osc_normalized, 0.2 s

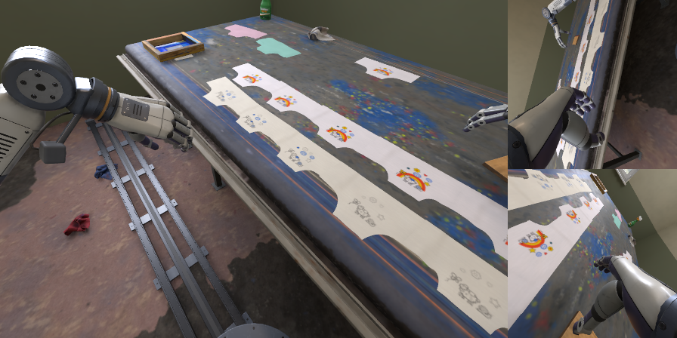R 529 -601 102, 15 -11 -98, 79 61 5, 96, tips 15 -18 120, 21 111 120, 4 112 122, -12 112 118, -29 110 98. L 484 189 132, 39 0 -92, -1 100 0, 50, tips 15 -14 124, 21 -79 125, 4 -79 126, -13 -80 122, -27 -82 110. Base. Head 0 49. Camera 128 0 458, 66 0 -75, 0 -100 0

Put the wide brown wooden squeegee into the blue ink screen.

[-0.016, -0.318, -0.034, 0.004, 0.023, -0.170, -1.00, 0.000, 0.008, 0.004, 0.000, 0.009, -0.004, 0.000, 0.000, 0.000, 0.000, 0.000, 0.000, 0.000, 0.000, 0.000, 0.000, 0.000, 0.000, 0.000, 0.000, 0.000, -0.05, 0.000, 0.000, 0.000, 0.000, 0.000, 0.000, 0.000, 0.000, 0.000, 0.000, 0.000, 0.000, 0.000, 0.000, 0.000, 0.000, 0.000, 0.000, 0.000, 0.000]
